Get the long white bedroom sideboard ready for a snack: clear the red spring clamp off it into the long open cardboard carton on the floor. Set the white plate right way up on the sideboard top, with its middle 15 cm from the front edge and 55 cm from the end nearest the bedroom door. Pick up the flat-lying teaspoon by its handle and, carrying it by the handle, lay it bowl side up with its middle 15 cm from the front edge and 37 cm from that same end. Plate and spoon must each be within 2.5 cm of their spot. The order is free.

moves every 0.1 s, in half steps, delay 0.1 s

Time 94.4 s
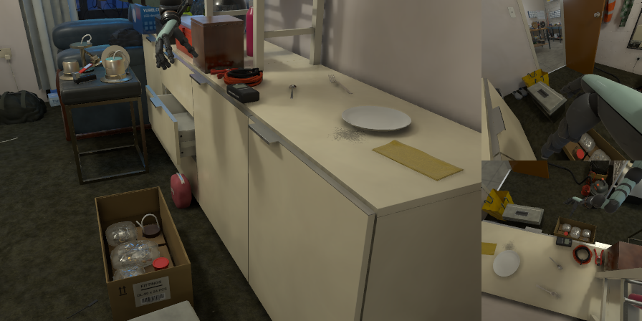C526 R453584601552578464443501418096t515488623i526605624m505606625r484606622l460602603e377536665

hold
B500498500
B501492500
B502484500
B503476499
B503469499
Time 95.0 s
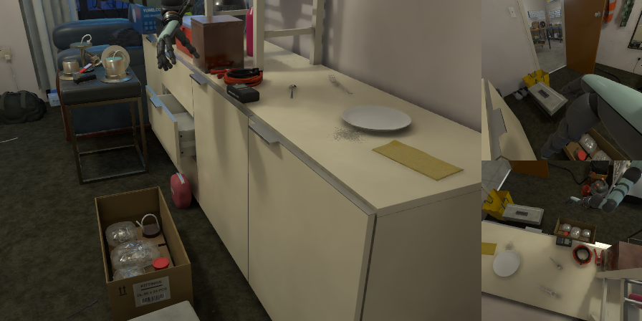C526 R455584596552578464442501418096t515488623i526605624m505606625r484606622l460602603e378536662

B504462499
B505455499
B506449499
B506444499
B506440499
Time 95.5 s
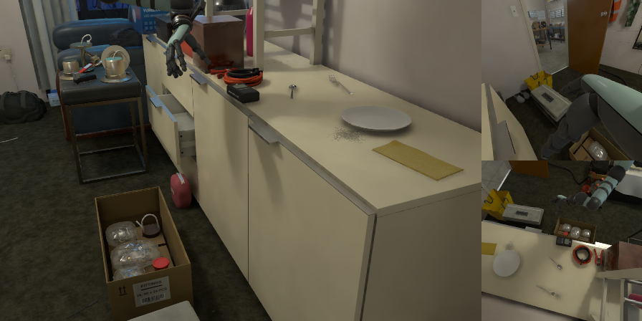C526 R466584575552578464442500418096t515488623i526605624m505606625r484606622l460602603e389536643

B507437499
B508435499
B508433499
B507431499
B507431499
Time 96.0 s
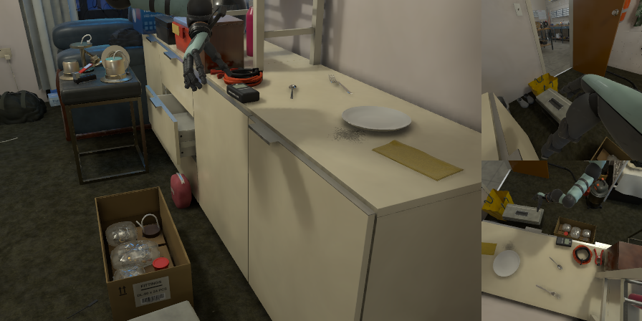C526 R483584542551578464442500419096t515488623i526605624m505606625r484606622l460602603e406536611

B507433499
B507435499
B507437498
B507441498
B506445499
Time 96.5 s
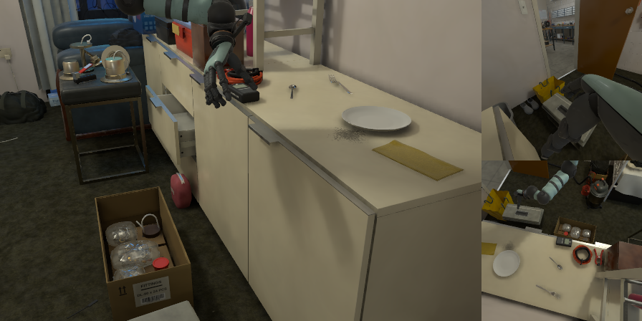C526 R500584509551578463441500419096t515488623i526605624m505606625r484606622l460602603e424536578

B505450500
B505456499
B504463499
B503470499
B503477500
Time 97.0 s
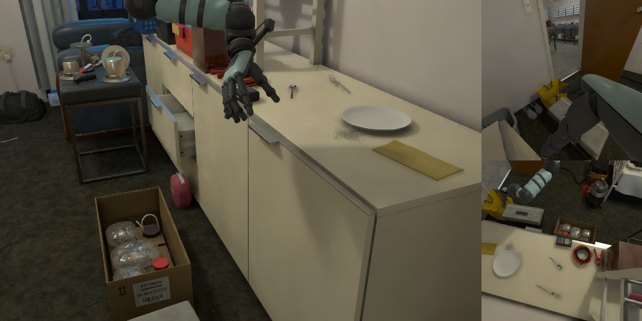C526 R512584486551578463441500419096t515488623i526605624m505606625r484606622l460602603e436536554

B502485500
B501493500
hold
hold
hold
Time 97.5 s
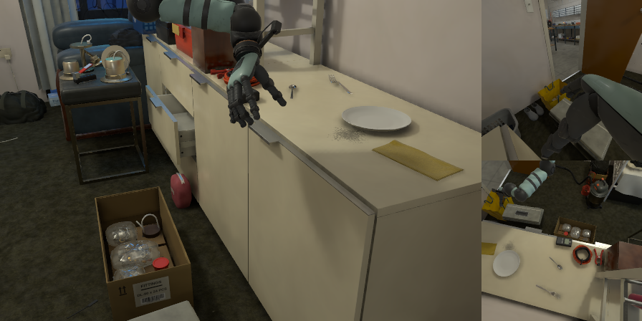C526 R514584481551578463441501419096t515488623i526605624m505606625r484606622l460602603e440536547

hold
R507500512496494501500t500502501i500498501m500498500r500498500l500499501
R515500524491486502500t500505501i499495501m500494500r500495500l501496502
R522500539488478505500t500508501i499492501m500491500r501492500l501494503
R530500548485474504500t500510501i499491500m500490500r501490500l501493503
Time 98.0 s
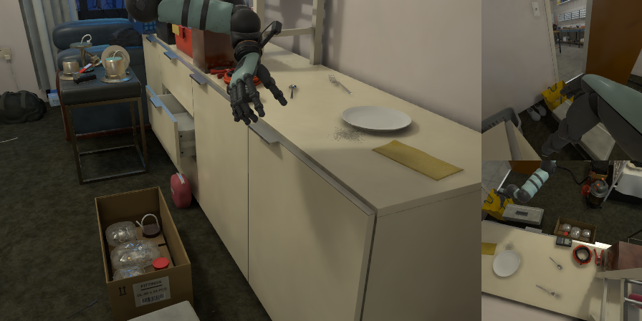C526 R516584485553577464447496415095t515492624i525601626m505602625r484602622l461599605e438537548

R533500553483470504500t500510500i499490500m500490500r501489500l501494503
R532500551483468504500t500511500i499490500m500490500r501489500l501494503
R531500550483468504500t500511500i499490500m500489500r501490500l501493502
R531500550481468505500t500511500i499490500m500489500r501490500l502491502
R528500547481468505500t500511500i499490500m500489500r501490500l502491501
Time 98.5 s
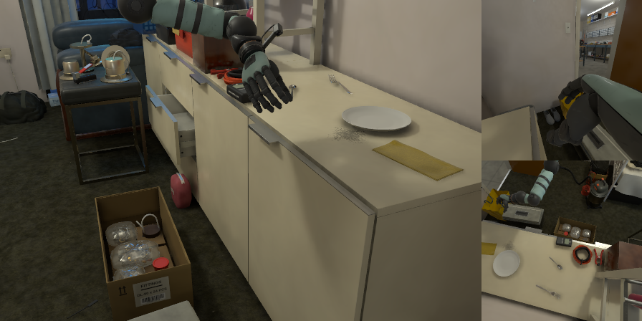C526 R526584499559574467474479406062t515508625i524585626m505585625r486585622l463588609e433537550

R530500545483468504500t500510500i499489500m500489500r501489500l502491500
R530500545483468504500t500509500i499489500m500489500r501489500l502490500
R527500545483468504500t500509500m500489500r501489500l502490500
R527500545483468504500t500508500i499494500m500495500r500495500l502490500
R527498545483468504500t500503500i500496500m500496500r500496500l501497500
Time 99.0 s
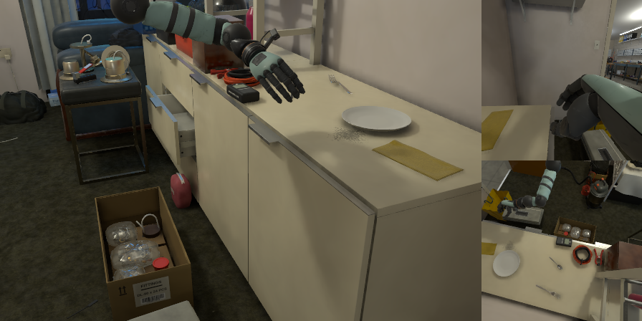C526 R534584513565572473505462408030t515523625i522570626m505568625r487568622l467572610e428538550

R527498542481468505500i500498500m500499500l501497500
R526500541481468505500t500507498i500495499m500497499
R529500544483468504500t500502500i500499500m500499500
R527500545483468504500
R527500542481468505500m500501500
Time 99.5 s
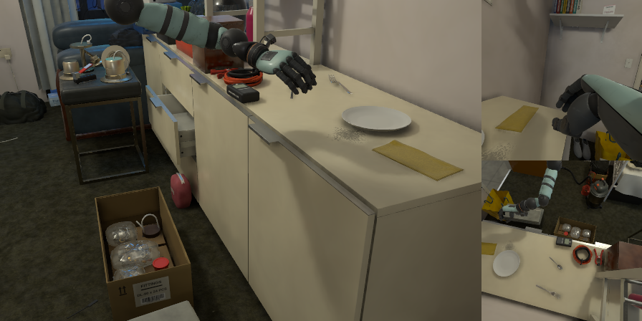C526 R542584525568571481533447422021t515529624i522565625m505565625r488566622l468568610e425538550

R527500542482468507500
R529498544484468506500
R529498544483468504500
R529498544483468504500
R530498545483468504500
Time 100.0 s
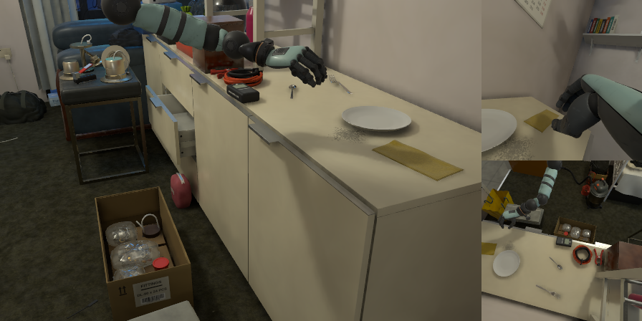C526 R550584538569572489557438447023t515527625i522566626m505566625r488566622l468568610e423538549

R531498547483468504500
R532498549481468505500
R532498549481468505500
R531500550484468506500
R532500551484468506500
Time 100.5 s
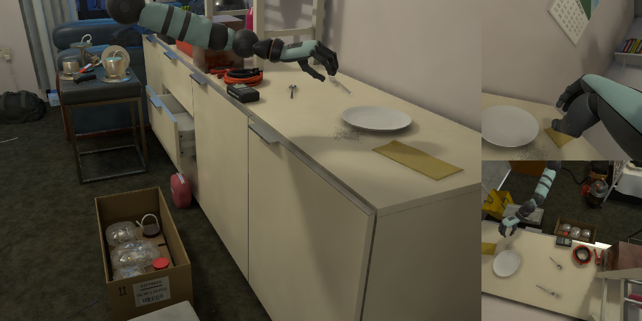C526 R558583552567574497572434478023t515527625i522566626m505566625r488566622l468568610e426538549

R532498549484470506500
R528498540487476503500
R519500529491484502500
R507500515497492503500
hold
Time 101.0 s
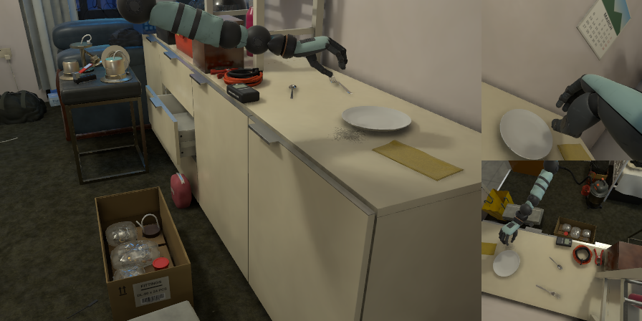C526 R565583563564576502576436503023t515527625i522566626m505566625r488566622l468568610e433537550

R500500500500500500500
hold
hold
R499508498e500508500
R499520498e500522500
R500534500e500534500
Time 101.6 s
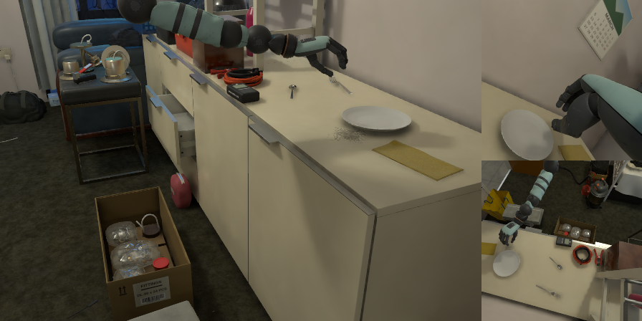C526 R565584563564577503577436503023t515527625i522566626m505566625r488566622l468568610e433538550

R500546500e503540500
R500552500e503540500
R500546500e503540500
R500538500e500540500
R500536500e500540500
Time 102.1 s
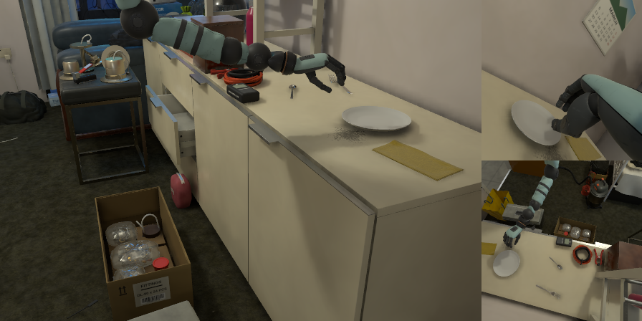C526 R565596563564577503577436503023t515527625i522566626m505566625r488566622l468567610e434548550

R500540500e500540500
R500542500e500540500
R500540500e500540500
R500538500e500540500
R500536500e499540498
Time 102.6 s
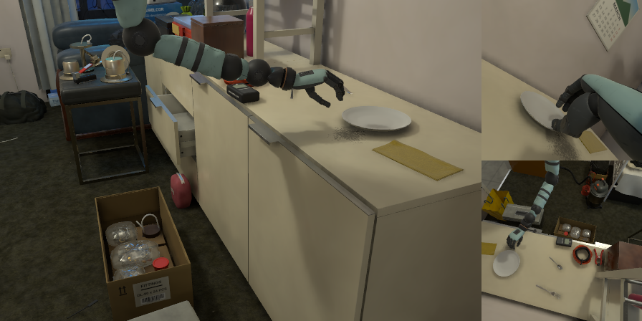C526 R565607563564577503577436503023t515527625i522566626m505566625r488566622l468567610e434560550

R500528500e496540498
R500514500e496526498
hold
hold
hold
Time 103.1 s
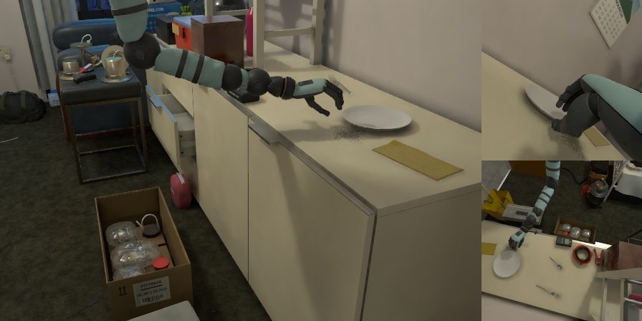C526 R565613563564577503577436503023t515527625i522566626m505566625r488566622l468567610e433567550

hold
R503496513
R506492529
R511492548
R512496555
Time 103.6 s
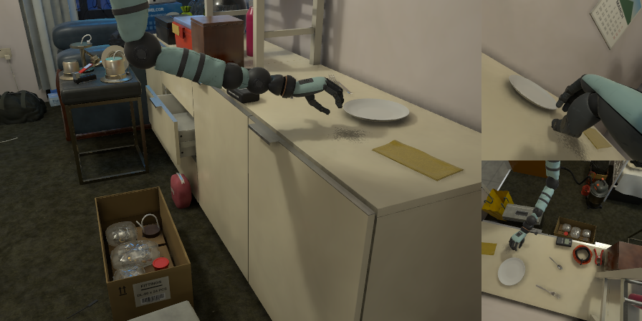C526 R566612565564577503577436503023t515527625i522566626m505566625r488566622l468567610e434567550

R512498549
R509502536
R505502519
R502500506
hold
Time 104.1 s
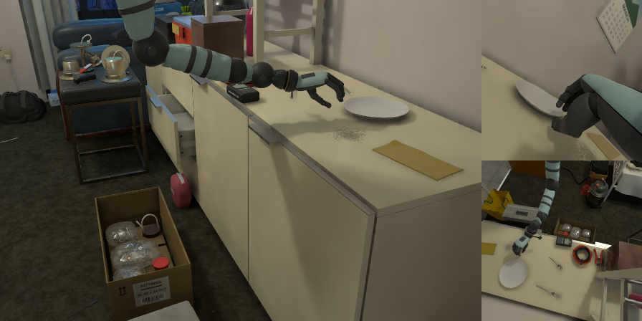C526 R569612577564577503577436503023t515527625i522566626m505566625r488566622l468567610e439566554

hold
R509508514
R516516528
R523516538
R523520538
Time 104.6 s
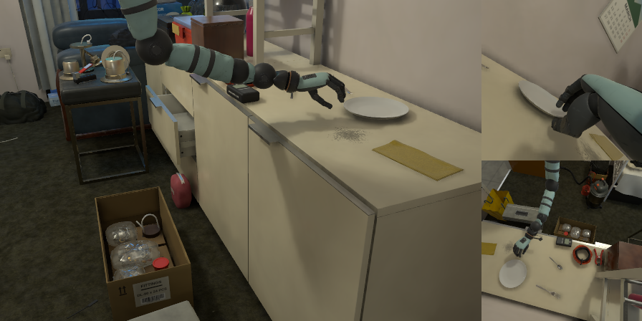C526 R571613580564577503576436503023t515527625i522566626m505566625r488566622l468567610e442566555

R521520529
R517520520
R512520508
R510518502
R506510501
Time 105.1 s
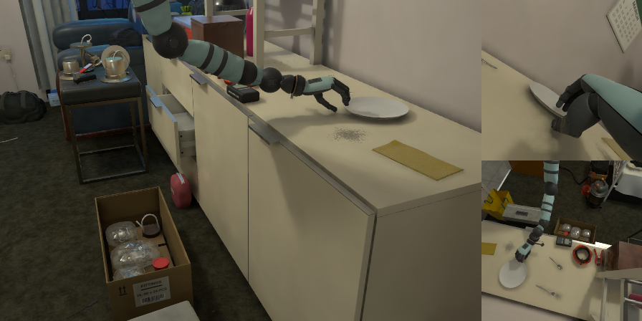C526 R576618587564577503576436503023t515527625i522566626m505566625r488566622l468567610e451562560

hold
hold
R500502500
Rt500497500
R508500501
R517498502
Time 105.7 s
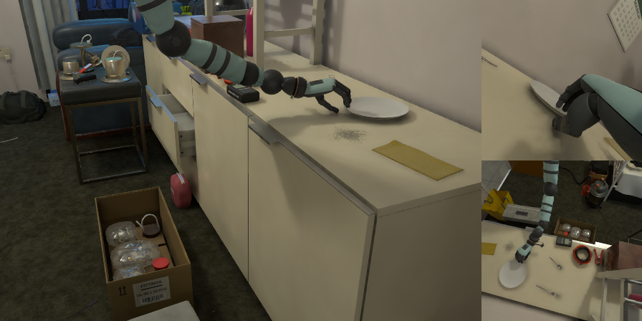C526 R577620587564577503577436503021t515530624i522566626m505566625r488566622l468567610e453562561

R521498501t499496501
R520500499
R520502499
R518502500
R511502501
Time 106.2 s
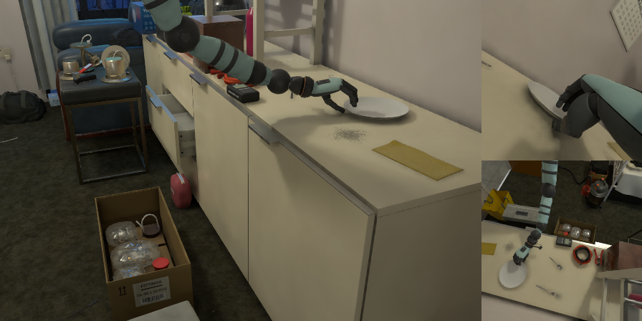C526 R582619587564577503577436503023t515528624i522566626m505566625r488566622l468567610e459559562

hold
Rt500498501
Rt501500500i500497499m500499500r500498500l501497500
R499502498t500504500i500496500m500496500r500496500l501495500
Rt501510498i500494499m500498500
Rt502523492i499488496m500495498
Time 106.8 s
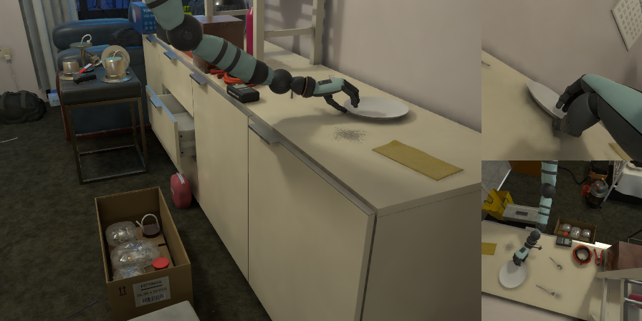C526 R583620587564577503577436503020t515529624i522563625m505565625r488564622l468565610e461558563

R501500502t503526489i499487495m500494497r500496500l501496500
R500500500t504528486i499486494m500493497
R496502501t504525486i499485493m500494498
R494504499t504526486i499482493m500493498
R494504499t504527485i498481492m500492497r501493497l500498500
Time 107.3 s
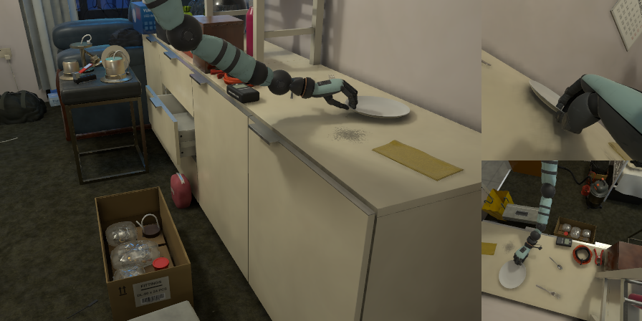C526 R583620587564576503576435503000t515543621i521557623m505559623r488560622l469559610e460558563

R494504499m500491497l501497500
R493504501t505529484i498480491m500490497r500495498l501496500
R494504499r500497499
hold
Rt505531482m500491496
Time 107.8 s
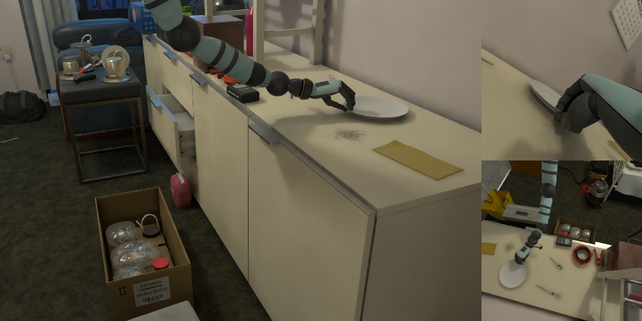C526 R581621587565576503576435503000t515542622i521555624m505558624r488557621l470555610e459559563

hold
hold
R503484500500500500500
R506468501
R506458501500500497500
R506452501501500494500
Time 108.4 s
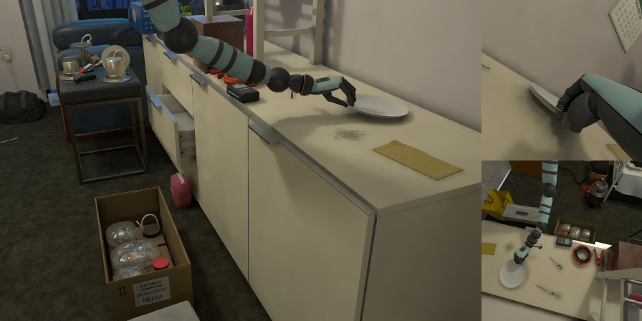C526 R582618587565576502576435503000t515543622i521555624m505557624r488557621l470555610e458560562

R506448501501500492500t506529483i498480490
R507442499501500486500
R506438501501500479500
R502438499501500473500
R494440499501500470500t505526485i498478489m500491495
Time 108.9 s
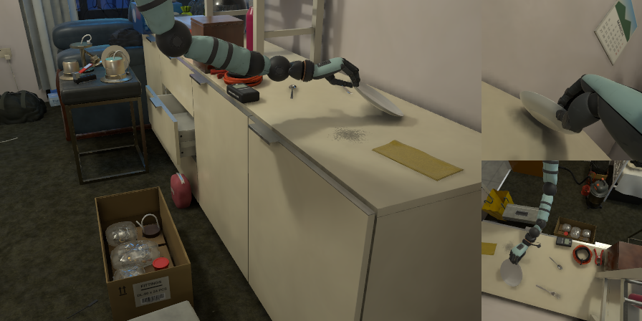C526 R584601587575566503566425503000t515545620i521557625m505557624r488558621l470555610e453562560

R489442499501500470500
R486454501501500473500t505524487i498476488m500490494
R491464502501500479500
R496480501501500489500
R500494500
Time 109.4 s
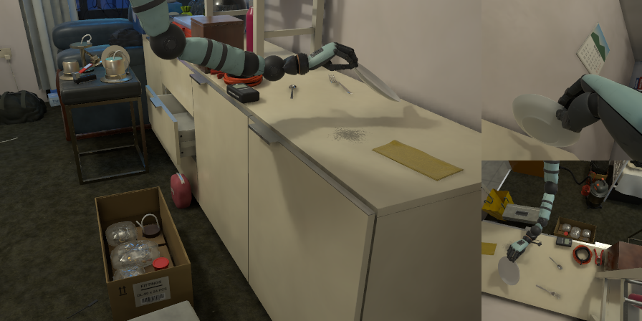C526 R581588587588548504548412502000t516546620i521557625m505557624r488559622l470555610e449563559

hold
R501498502500500497500
R500498500
Rt504523487i498475487m500489493r500495498
R497498500
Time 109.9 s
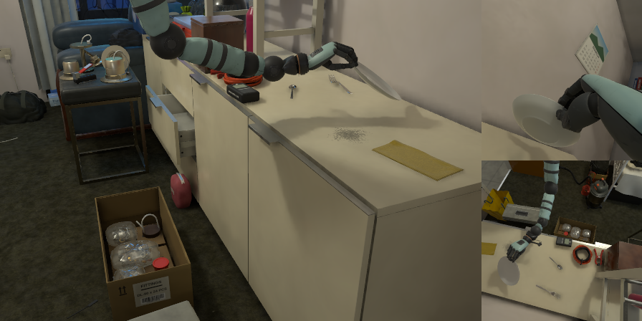C526 R582588587588547504547412502000t516546620i521557625m505557624r488559622l470555610e449563559

R482498500
R459498500500500497500
R435498500
R422498500t504523488
R415498500
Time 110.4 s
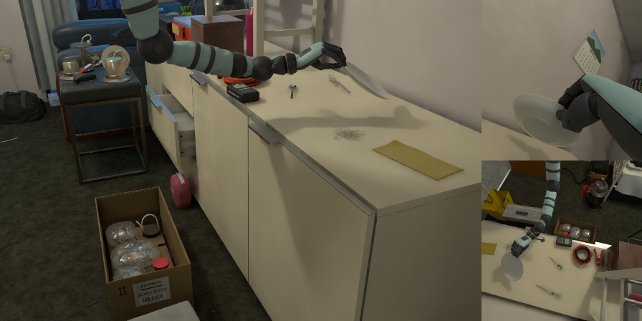C526 R571587587588547504547412502000t516546620i521557625m505557624r488559622l470555610e441566557

R415496500
R415496500
R415498500
R415498500t504522489m500488493
R419500499499500498500
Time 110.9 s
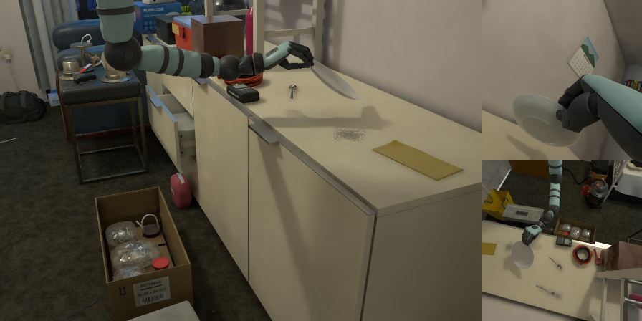C526 R546587587588547504547412502000t516546620i521557625m505557624r488559622l470555610e421568548

R429512499499500506500
R445526499500500516500
R473542502498500523500
R496552501499500527500
R500554503500500526500
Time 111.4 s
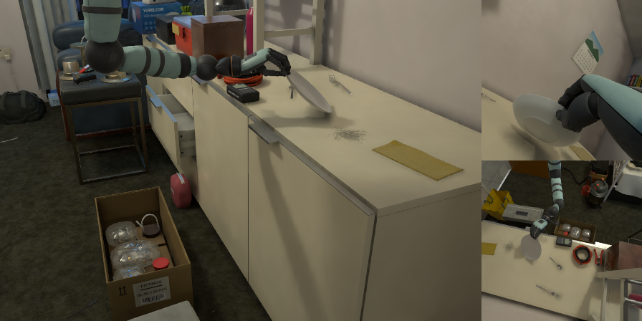C526 R532595587581559503559419503000t516546620i521557625m505557624r488558622l470555610e411567539

R493554501499500524500
R489552499498500520500i498475486r500498500
R490552498498500517500
R490546498500500513500t505525487i498477487m500490494r500499500
R490540500499500508500
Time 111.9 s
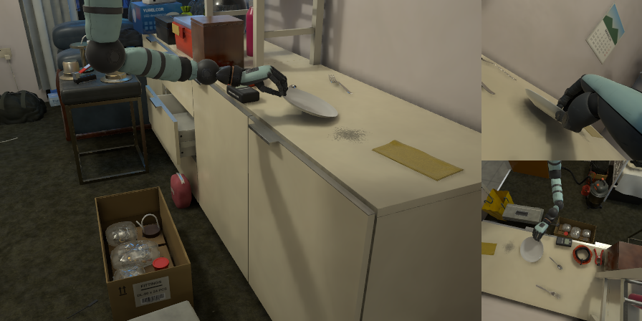C526 R529610587567574503574433503000t515543622i521555624m505555623r488556622l470555610e412567539

R490536500
R493532501500500503500t505527485i498478488m500491495
R494528499
R497522500t505528485i498479489r500495498
R497512500
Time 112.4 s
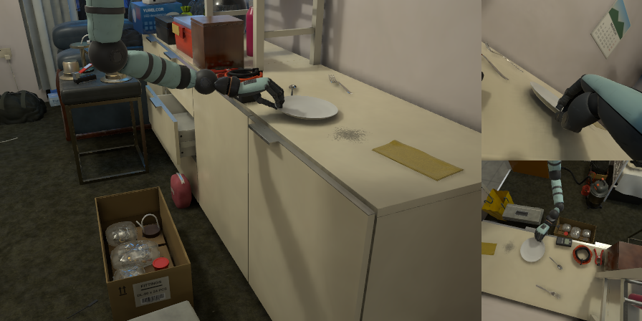C526 R527619587565576502576435503000t516542622i521554624m505555623r488556621l470555610e413567540

hold
Rt505530484m500492496r500498499
R500500500500500503500
hold
R500500500501500502500
hold
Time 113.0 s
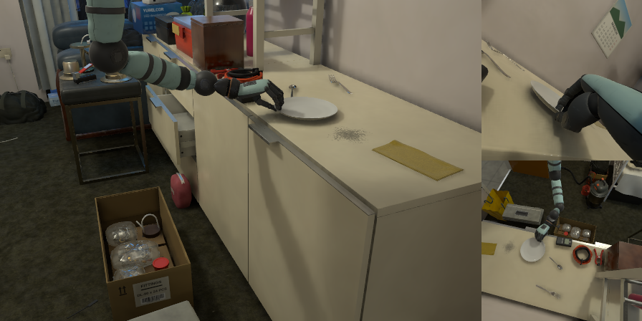C526 R526620587565576503576435503000t515541623i521554624m505555622r489554621l470555610e413567540

Rt504523489i499484492m500494497r500499500
Rt501508497i500495498m500498499
Rt500499500i500501500m500501500r500501500
R502498499l500501500
R503496500
R503496500
R503494500t500500499i500502500m500503500r500502500l499503500
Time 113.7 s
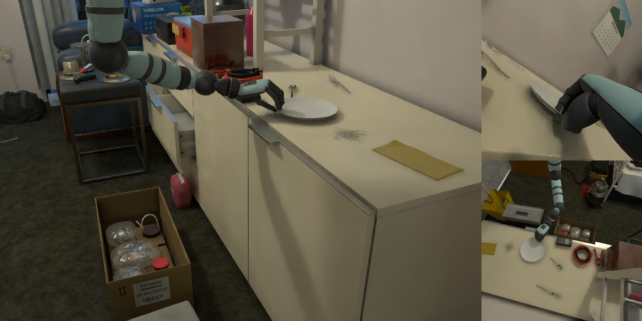C526 R526620587564577503576436503003t515538623i521555624m505556622r488555621l470556610e413567540

Rt500494500i501507501m500507501r499507500l499505500
R500496500t500490500i501509501m500509502r499509501l499507500
R487494500t500489501r499508501l499506500
R474492500t500492501i500504501l499506500
R465492498t500498501m500501501l499504500
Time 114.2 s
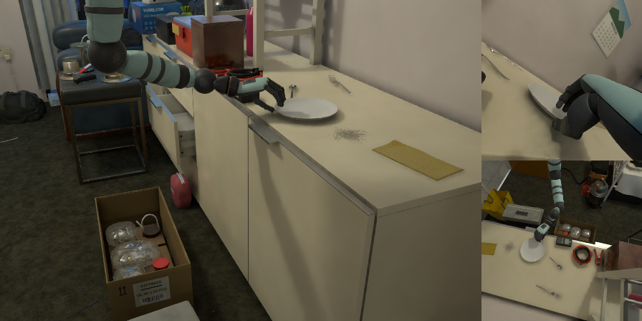C526 R525618587564576503576436503023t515527624i522564625m505565624r488565621l469563610e413567539

R465488498t500502500
R469470497
R476452499
R483452498t500501500
R489462499
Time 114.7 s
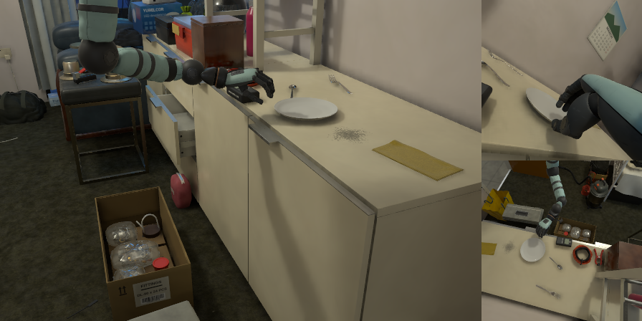C526 R517610586564577503576436503023t515527624i522565626m505566625r488566622l468567610e410566532

R496480501
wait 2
R500500500
Ri500501500
Rt500496501i501506501m500497498
Rt500484503i502519503m500485486r501489493l501495498
Rt500470501i503530501m500477467r502474473l504479487
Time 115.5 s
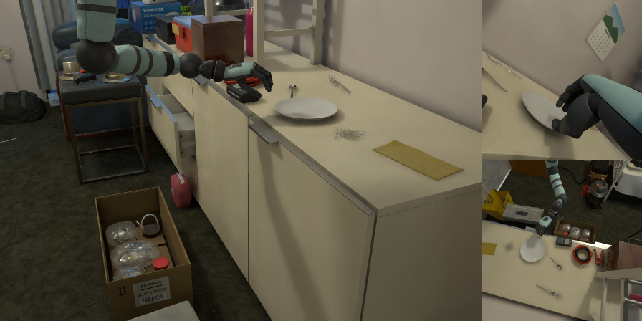C526 R516607586564577503576436503024t515527624i522567626m505565625r488566622l468567610e409565529

Rt500467498i503531498m500483457r501476458l505471469
Rt500476496i502520496m500493470r500490459l503480459
Rm500499486r499500475l501493466
Rm500500495r500500490l499502484
Rm500501496r500499494l500500493
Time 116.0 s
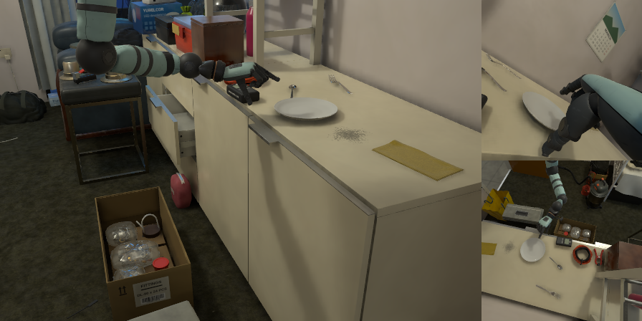C526 R516607586564576503576436503068t515489623i526602626m505542579r489541572l473537566e409565529

R501500502t500501500i500499500l500500497
R505496506502502506500t500505501i500496500
R510490515505504512500t500508501i499494500
R516486526507508518500t500510501i500494499
R520484533508510525500t500510500
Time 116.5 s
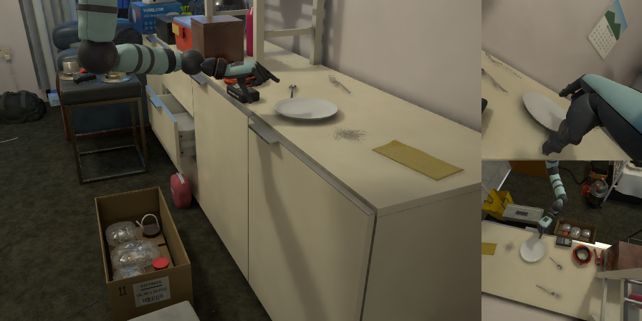C526 R517606588561579503579439501062t515493624i525596627m505543575r489540566l473538559e410566531

R525482539511512529500t500510496i500495497
R526484541514512530500t500511491i499493493
R528490547514512530500t500511487i499491489
R531498550513512528500t500510488i499491487
R536506553516514526500t500510493i499491491
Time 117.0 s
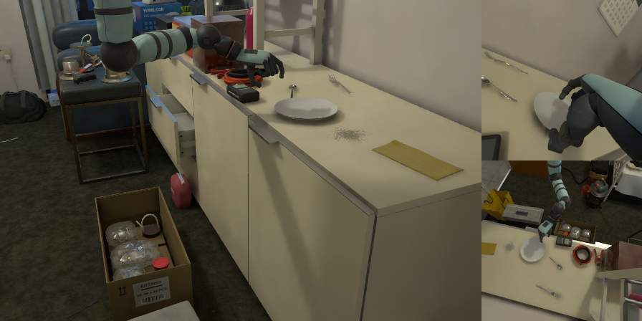C526 R522603599539592508592463486037t515511616i524583619m505543575r489540566l473538559e420568547

R539514553519514526500t500510497i499491495
R544524557520514525500i499490499
R550534560521514522500i499494499
R550542560521512519500i499495500
R546544555521510516500i500496500
